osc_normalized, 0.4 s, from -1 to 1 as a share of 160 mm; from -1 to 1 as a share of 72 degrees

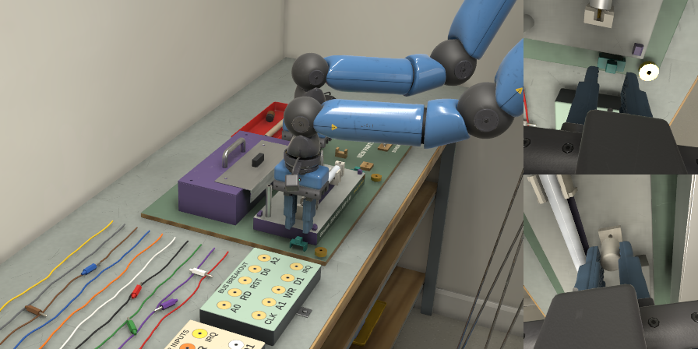R 545 -120 95, 0 0 -100, 87 -49 0, 20. L 580 59 72, 0 0 -100, -87 49 0, 26. Base. Camera 788 1435 873, -9 -89 -45, -100 8 2

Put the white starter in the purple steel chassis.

[0.004, 0.000, -0.062, 0.000, 0.000, 0.000, 0.71, 0.000, 0.000, 0.000, 0.000, 0.000, 0.000, 0.45, 0.000, 0.000, 0.000]
